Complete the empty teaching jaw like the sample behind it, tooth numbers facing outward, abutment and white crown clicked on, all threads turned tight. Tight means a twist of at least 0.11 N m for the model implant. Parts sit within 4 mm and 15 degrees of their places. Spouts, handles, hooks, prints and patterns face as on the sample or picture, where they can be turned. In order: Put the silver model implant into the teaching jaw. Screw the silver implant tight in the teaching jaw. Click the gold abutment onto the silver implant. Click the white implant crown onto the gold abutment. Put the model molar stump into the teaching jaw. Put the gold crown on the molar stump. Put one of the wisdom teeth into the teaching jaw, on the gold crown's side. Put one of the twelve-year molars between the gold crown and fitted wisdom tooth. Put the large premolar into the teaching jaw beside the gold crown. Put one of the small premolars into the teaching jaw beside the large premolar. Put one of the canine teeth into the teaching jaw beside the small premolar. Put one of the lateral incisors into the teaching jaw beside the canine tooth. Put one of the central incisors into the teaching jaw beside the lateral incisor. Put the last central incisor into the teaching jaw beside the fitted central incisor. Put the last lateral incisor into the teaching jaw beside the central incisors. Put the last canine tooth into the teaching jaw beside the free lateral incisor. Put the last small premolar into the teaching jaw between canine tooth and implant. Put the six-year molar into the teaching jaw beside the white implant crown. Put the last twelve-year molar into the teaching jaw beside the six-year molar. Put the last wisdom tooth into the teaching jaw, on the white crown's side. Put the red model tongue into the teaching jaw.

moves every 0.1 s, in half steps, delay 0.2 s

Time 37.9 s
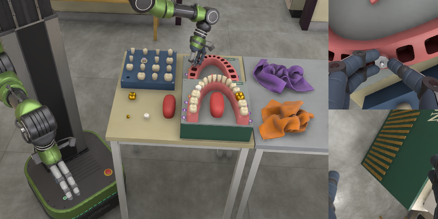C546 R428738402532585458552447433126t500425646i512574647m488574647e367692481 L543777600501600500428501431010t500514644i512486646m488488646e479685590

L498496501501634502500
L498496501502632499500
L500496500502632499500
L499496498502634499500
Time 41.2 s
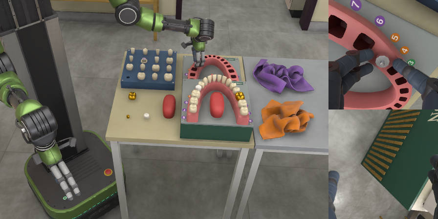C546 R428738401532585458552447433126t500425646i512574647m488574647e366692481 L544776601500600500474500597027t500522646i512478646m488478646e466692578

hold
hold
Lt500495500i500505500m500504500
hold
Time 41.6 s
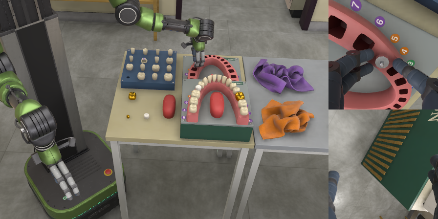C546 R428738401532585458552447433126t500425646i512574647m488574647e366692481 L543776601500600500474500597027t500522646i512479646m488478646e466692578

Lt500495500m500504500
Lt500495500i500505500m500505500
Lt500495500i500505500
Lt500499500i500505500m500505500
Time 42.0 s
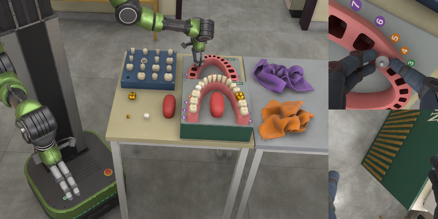C546 R428738401532585458552447433126t500425646i512574647m488574647e366692481 L544776601500600500474500597018t500517646i512483646m488482646e466692578

Li500501500m500505500
L497500499t500494498i500503499m500503499
Lt500484493i500510495m500509496
Lt500479490i500514494m500512494
L498500501500508500500t500479490i500514494m500513494
L500500500500520500500t500479490i500515494m500514494
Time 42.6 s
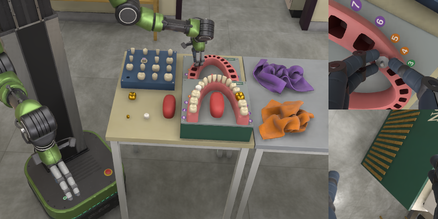C546 R428738401532585458552447433126t500425646i512574647m488574647e366692481 L544776601500600500474500597012t500515646i512487646m488487646e466692578

L499500498500532500500t500477489i500517493m500516493
L499502498500540500500t500476488i500519492m500517492
L499502498500542500500
L499502498500542500500i500518492m500516493
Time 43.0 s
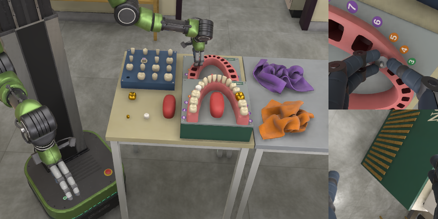C546 R428738401532585458552447433126t500425646i512574647m488574647e366692481 L544776601500600500483500599009t500513645i512487646m488487646e465693578

L498498501500498500500
hold
hold
Lt500480490i500518492m500514494
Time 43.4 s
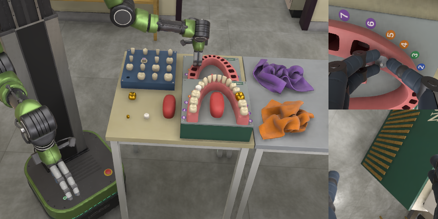C546 R428738401532585458552447433126t500425646i512574647m488574647e367692481 L544776601500600500502500600008t500513644i512487646m488488645e462694578

Lt500484493i500515494m500511496
Lt500488495i500511495m500507497
L497502499500508500500t500492497i500508497m500504498
L497504499500518500500t500496499i500505498m500501499
L497504499500528500500
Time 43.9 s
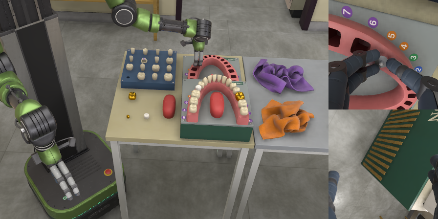C546 R428738401532585458552447433126t500425646i512574647m488574647e366692481 L544776601500600500495500600009t500513644i512487646m488488646e463694578

L498502501500532500500i500506498
L498502501499530498500t500493498i500507498m500502500
L498502501499528498500t500492498i500508498
L497502499500524500500t500491497i500510497m500502500
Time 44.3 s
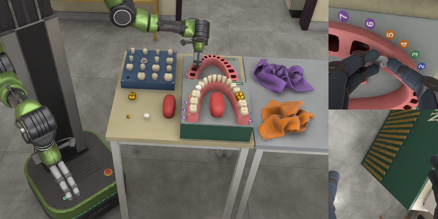C546 R428738401532585458552447433126t500425646i512574647m488574647e366692481 L544776601499600500508500600011t500514645i512485646m488488645e461694577

L497502499500520500500
L496504499500514500500t500490496i500512496m500503499
hold
Lt500488496i500513495m500503499
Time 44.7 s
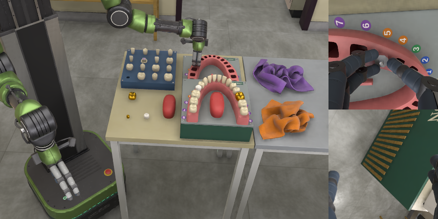C546 R428738401532585458552447433126t500425646i512574647m488574647e366692481 L544776601500600500522500597010t500514645i512485647m488489645e458695577

hold
Lt500487495i500515494m500504498
Lt500488495i500513495
L496502501t500495498i500505498m500502499
L496500501t500501500i500499500m500499500
Lt500502500i500498500m500498500
L496496499t500503500i500497500m500496500
L490478495500502500500t500504500i500496500m500495500
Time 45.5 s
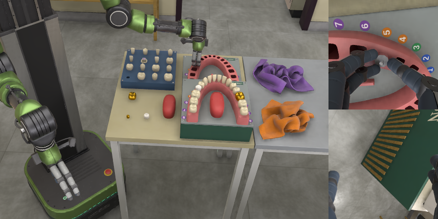C546 R428738401532585458552447433126t500425646i512574647m488574647e366692481 L544776601500600500525500597012t500515645i512483647m488489645e457695577

L481456487500504500500t500508500i500493500m500490501
L455444462500508500500t500507500i500496500
L427446434500510500500m500494501
L401460407500512500500t500501500
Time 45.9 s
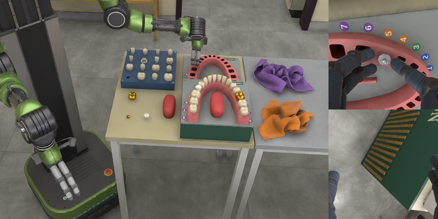C546 R428738401532585458552447433126t500425646i512574647m488574647e366692481 L542772600500600500527500596024t500521645i512479647m488482646e455696577

L386476395498514501500
L380490389498514501500
L379498387498514501500
L379502387498514501500
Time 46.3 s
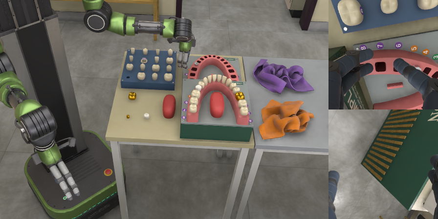C546 R428738401532585458552447433126t500425646i512574647m488574647e366692481 L525766584500600501534499594029t500523645i512478647m488478646e437698575

L380502389498514501500
L380502389498514501500
L380502389498514501500
L379502387498514501500
